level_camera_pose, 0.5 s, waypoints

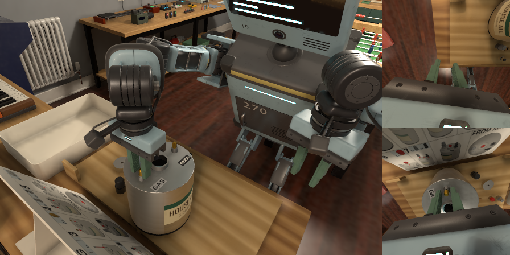R -92 408 374, 0 100 0, -83 0 56, 22. L 249 356 330, 0 100 0, -63 1 77, 30. Base. Camera 1432, 3 61 80, 100 -5 0
R477602344500600500417500556022 L562589333500600500437501577030 B500500500

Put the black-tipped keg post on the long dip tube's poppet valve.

R481596351500600500417500556036 L562589332
